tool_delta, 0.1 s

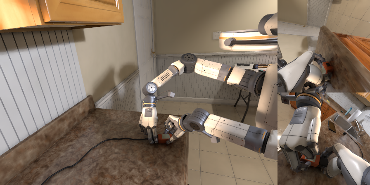R 34 456 574, 8 100 -3, -23 -1 -97, 23, tips 4 29 123, 25 65 126, 6 68 127, -10 43 56, -22 42 51. L 91 453 570, -62 77 15, -24 -1 -97, 31, tips 26 -24 124, 25 -72 126, 5 -68 126, -10 -43 56, -22 -41 51. Camera 478, -3 37 93, 100 8 0

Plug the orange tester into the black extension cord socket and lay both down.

R498498502500500500486t501507498i500496499m500495499r500500500l500500500 L504502503499501500486t501493498i500504499m500505499r500500500l501500501
